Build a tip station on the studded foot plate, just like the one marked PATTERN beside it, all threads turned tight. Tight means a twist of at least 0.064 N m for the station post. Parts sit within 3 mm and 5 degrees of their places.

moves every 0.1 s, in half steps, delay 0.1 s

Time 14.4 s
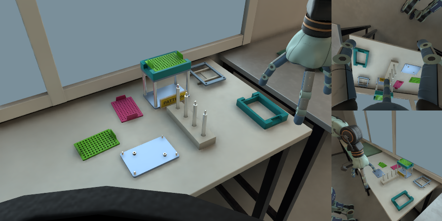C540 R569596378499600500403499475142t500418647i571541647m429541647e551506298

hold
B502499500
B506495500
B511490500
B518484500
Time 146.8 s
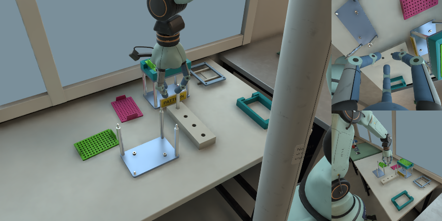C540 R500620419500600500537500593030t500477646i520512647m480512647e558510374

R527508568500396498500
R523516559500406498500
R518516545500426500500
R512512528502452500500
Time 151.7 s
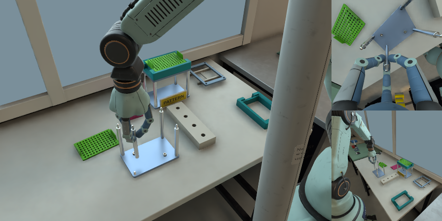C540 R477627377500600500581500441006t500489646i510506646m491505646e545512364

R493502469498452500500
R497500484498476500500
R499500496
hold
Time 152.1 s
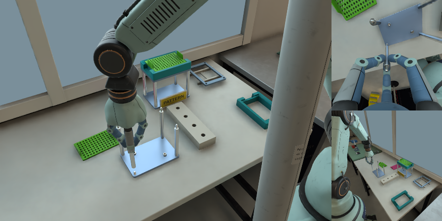C540 R475628371500600500595500469006t500489646i510506646m491505646e543512362

hold
R502508500500502500500
R502516500500504500500
R502518500
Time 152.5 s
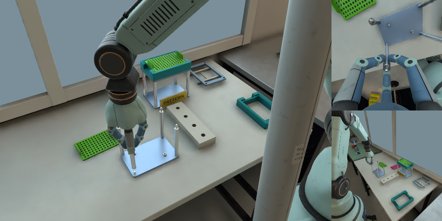C540 R476629371500600500595500468006t500489646i510506646m491505646e543513362

R500516500500502502500
R500514500
R502512500
R502512502
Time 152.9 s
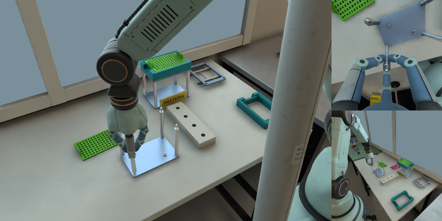C540 R476633371500600500594500467006t500489646i510506646m491505646e541514362

R500510502500504500500
R500506500500522500500
R500502500500546500500
R500502500500578500500
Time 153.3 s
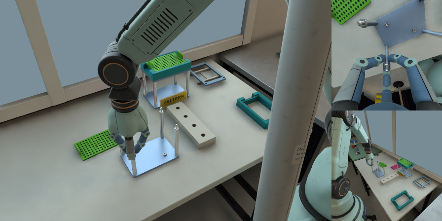C540 R476634371500600500590500456006t500489646i510505646m491505646e541514363

R500504500500602500500
R500502500500614500500
R500502500500616500500
R500502500500618500500
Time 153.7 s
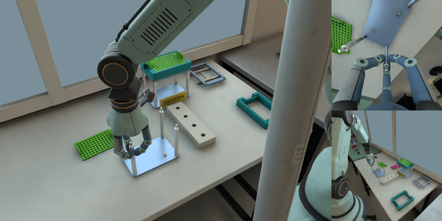C540 R476634371500600500535500406006t500489646i510505646m491505646e540514363

R502502502500614500500
R502502500500616500500
R502502500500616500500
R502502500500616502500
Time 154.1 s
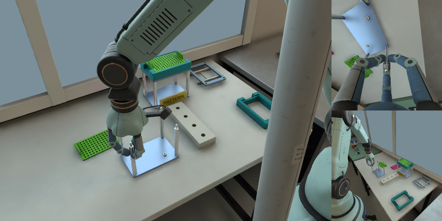C540 R476634371500600500452500412006t500489646i510505646m491505646e540514363

R502502500500618502500t500511494i488491493m513492492
R502502500498614500500
R502502500498614500500
R502502500500616500500
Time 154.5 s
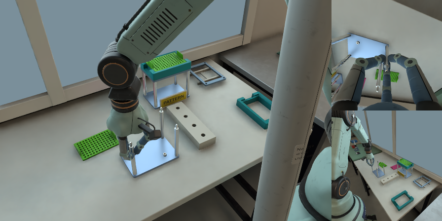C540 R476634371500600500402500480006t500489646i510506646m491505646e541514363

R502502498500618500500
R500502498500614500500
R500502500500616500500
R500502500500614502500
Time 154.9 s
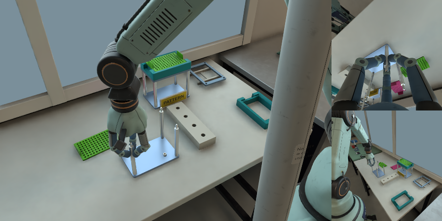C540 R476634371500600500422500562006t500489646i510506646m491505646e540514363

R500502498500616502500
R500502498498614500500
R500502500498614500500
R500502500500616502500
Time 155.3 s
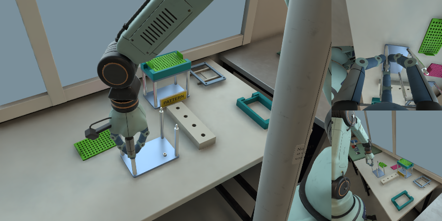C540 R476634371500600500496500600006t500489646i510505646m491505646e540515363

R500502498500616502500
R500502498500616500500
R500502500500614500500i487491492
R500502500500618500500
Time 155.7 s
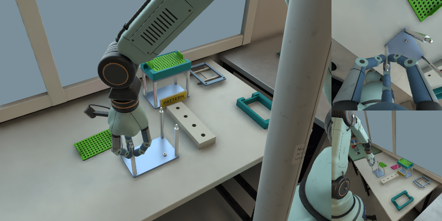C540 R476634371500600500573500568006t500489646i510505646m491505646e540514363

R500502500500610500500
R500502500500568500500
R500502500500524500500
hold
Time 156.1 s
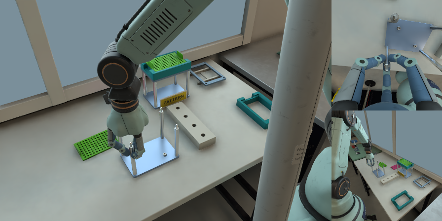C540 R476634371500600500599500512006t500489646i510505646m491505646e540514363

hold
R500502500500498500500t500506497i493496496m507496496
R500502500500492500500t500499500i499500500m501500500
R500502500500474500500t500498500i502501500m498501500
R500502500500452500500t500496500i504502500m496502500
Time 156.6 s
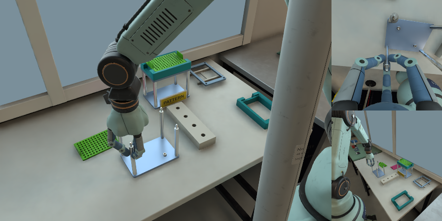C540 R476634371500600500599500513007t500488646i510506646m491505646e540514363

R500502500500424500500t500494500i506503500m494504500
R500500500500398500500m494503500
R500500500500388500500
R500500500500386500500
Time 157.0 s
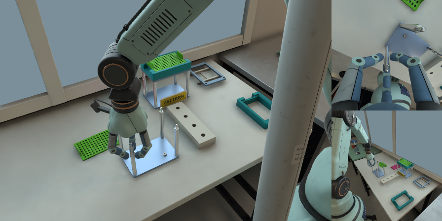C540 R476635371500600500577500563019t500482646i515509646m485509646e540515363

R500500500500386500500
R498498500500384498500
R498498500500386498500
R500500500500386500500
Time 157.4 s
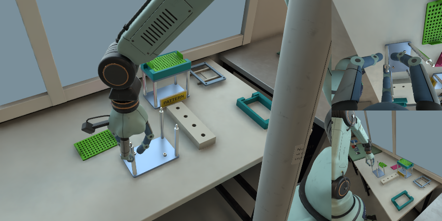C540 R476634371500600500502500600022t500481646i517509646m483509646e540515363

R502502500500386500500
R502500500500386500500
R500500500500384500500
R498500500500384500500
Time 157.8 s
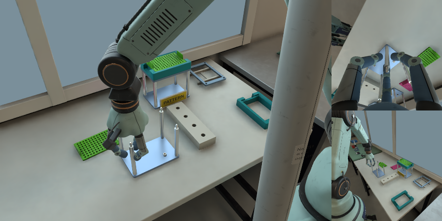C540 R476634371500600500426500567022t500481646i517509646m483509646e540514363

R498500500502384498500
R500500500502386498500
R500500500500384500500
R500500500500386500500
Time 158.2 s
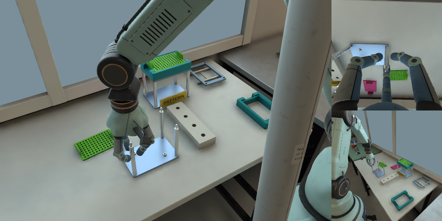C540 R476634371500600500401500486022t500481646i517509646m483509646e540515363

R500500500500386500500
R500500500500384498500
R500500500500384498500
R500500500500386500500
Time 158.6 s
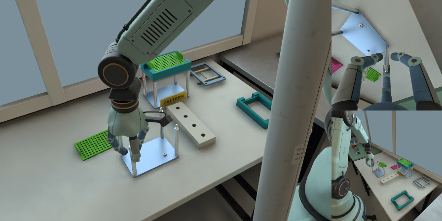C540 R476634371500600500446500416022t500481646i517509646m483509646e540515363

R502500500500386500500
R502500500502386500500
R500500500502384500500
R498500500500386500500
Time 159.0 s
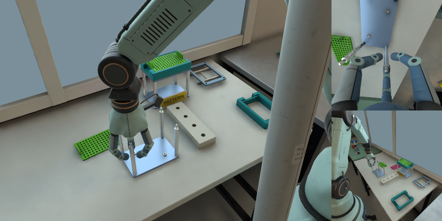C540 R476634371500600500529500404022t500481646i517509646m483509646e540514363

R498500500500384498500
R500500500500394498500
R502500500500434500500
hold
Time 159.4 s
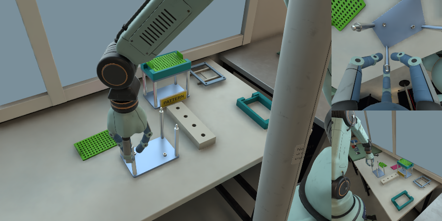C540 R476634371500600500591500458022t500481646i517509646m483509646e540515363

R500500500500496500500
hold
hold
R500500500500502500500t500504500i496498500m504498500
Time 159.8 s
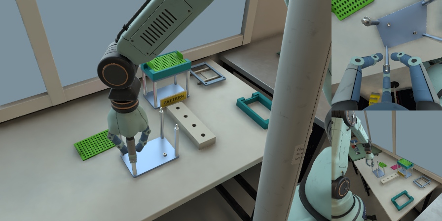C540 R476634371500600500595500468022t500481646i517509646m483509646e540515363

Rm508496500
R500500500500502500500t500504500i496498500m504498500
R500500500500504500500t500504500i496498500m504498500
R500500500500504500500t500504500i496498500m503498500
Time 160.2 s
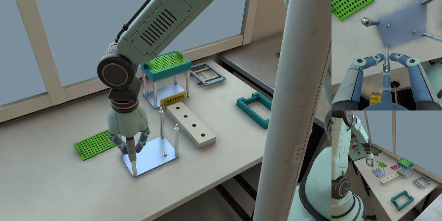C540 R476634371500600500594500467014t500485646i514508647m488507646e540515363

R500500500500514500500t500504500i496498500
R500500500500554500500t500502499i496498498m504498498
R500500500500594502500t500506497i491495495m508495495
R500500500500612502500t500509494i487493491m513492491
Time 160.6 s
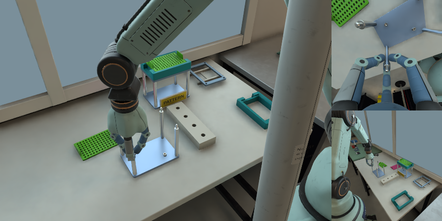C540 R476634371500600500586500449009t500487647i511506647m490506647e540515363

R500500500500618500500t500510494i486493491m513491491
R500500500500620500500
R500498500500620500500
R500498502500618502500
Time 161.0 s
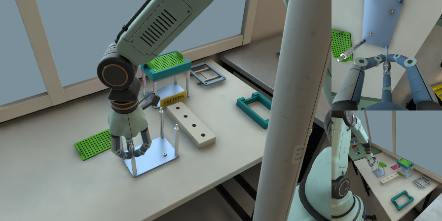C540 R476635371500600500517500401006t500488645i510505646m491506645e540515363

R502498502500618502500i487495492
R502498500500618500500
R500498500498618500500
R502498500500618502500
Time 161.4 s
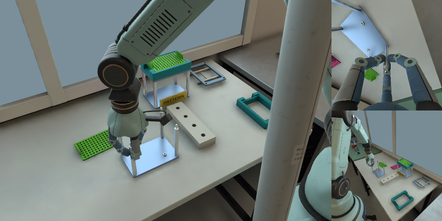C540 R476635371500600500434500425006t500488645i510505646m491506646e540515363

R502498500500618502500
R500498500500620500500
R500498500498618500500m511490492
R502498500500618502500
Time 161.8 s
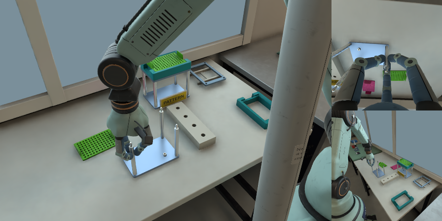C540 R476635371500600500400500504006t500489645i510505646m491506646e540515363

R502498500500618500500
R500498500500618500500
R500498500500618502500
R502498498500618502500
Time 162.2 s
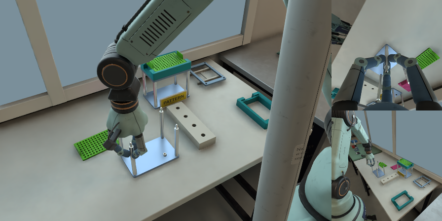C540 R476635371501600500440500580006t500488645i510505645m491506646e540515363

R500496500500618502500
R500496500500618500500
R500498498498618502500
R500498500500618502500
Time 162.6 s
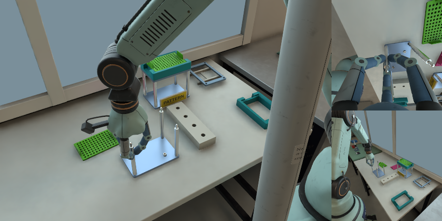C540 R476635371501600500525500597006t500488645i510505645m491506646e540515363

R500496500500620500500
R500496498500620500500i486496493m511490492
R500498500500610502500
R500496500500570502500
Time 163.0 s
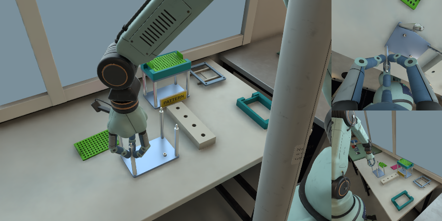C540 R476635371500600500591500542006t500488645i510505645m491505646e540515363

hold
R500498500500504500500
hold
hold
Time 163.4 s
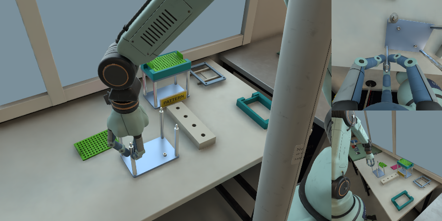C540 R476635371500600500599500512006t500488645i510505646m491505646e540515363

hold
hold
R500496500
R500494500
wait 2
R500496500500498500500t500505498i493497497m506494496
R500496500500492500500t500500499i500499500m501500500
R500496500500474500500t500498500i502501500m498501500
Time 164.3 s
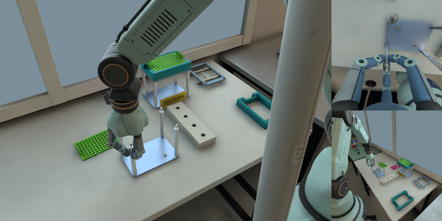C540 R476635371500600500599500512007t500488645i510506646m490505646e540515363

R500496500500452500500t500496500i504502500m497502500
R500498500500424500500t500496500m497502499
R500500500500398498500t500498500
R502502500500386498500t500498500i503502500m497502500
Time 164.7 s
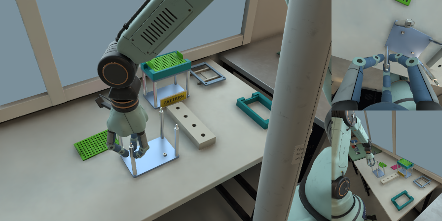C540 R476634371500600500589500546014t500484645i513507646m488507646e541514363

R502502500500386500500t500498501m497502501
R500500500500386500500
R500500500500384500500t500498501
R500500500500386500500i501501500
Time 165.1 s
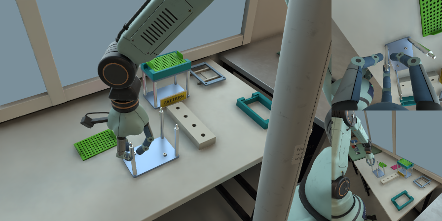C540 R476634371500600500523500597020t500482646i516509646m484509646e540514363

R500500500500386498500
R500500500500386498500m499500500
R500500500500386500500
R500500500500384500500
